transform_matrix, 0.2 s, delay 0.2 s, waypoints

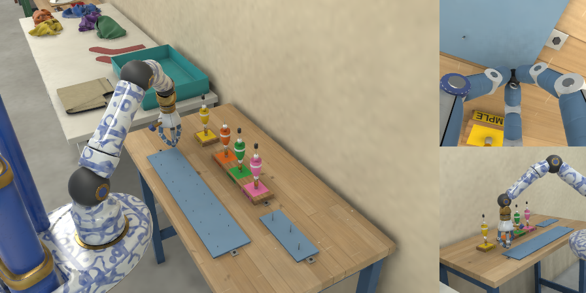R 529 242 52, 0 0 -100, 42 91 0, 8, tips 0 -11 146, 10 6 146, -11 6 146. Base. Camera -287 -910 979, 56 60 -57, 71 -71 -5
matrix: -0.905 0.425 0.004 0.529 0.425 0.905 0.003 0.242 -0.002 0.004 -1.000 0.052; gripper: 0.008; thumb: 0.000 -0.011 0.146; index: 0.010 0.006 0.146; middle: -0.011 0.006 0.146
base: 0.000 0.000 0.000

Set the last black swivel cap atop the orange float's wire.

matrix: -0.906 0.424 0.003 0.564 0.424 0.906 0.003 0.170 -0.001 0.003 -1.000 0.154; gripper: 0.000; thumb: 0.000 -0.002 0.142; index: -0.002 -0.001 0.139; middle: 0.002 0.000 0.139
